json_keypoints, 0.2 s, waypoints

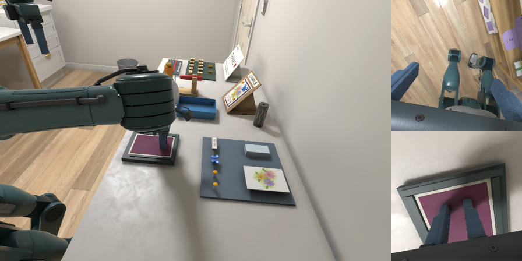R 476 -256 30, -1 0 -100, -79 -61 1, 22. L 319 162 282, 0 0 -100, 0 -100 0, 110. Base. Camera 85 -688 524, 64 49 -60, 65 -76 7
{"right": {"points": [476.8, -255.7, 150.0, 492.2, -243.3, 29.8, 459.2, -269.0, 30.2]}, "left": {"points": [318.6, 161.6, 402.1, 318.7, 96.6, 282.1, 318.7, 226.6, 282.1]}, "base": [0.0, 0.0, 0.000]}

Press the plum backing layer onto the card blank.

{"right": {"points": [476.7, -256.0, 145.1, 492.4, -243.9, 24.8, 459.0, -269.9, 25.3]}, "left": {"points": [319.1, 161.5, 401.8, 319.1, 96.5, 281.8, 319.0, 226.5, 281.8]}, "base": [-0.1, 0.1, 0.000]}
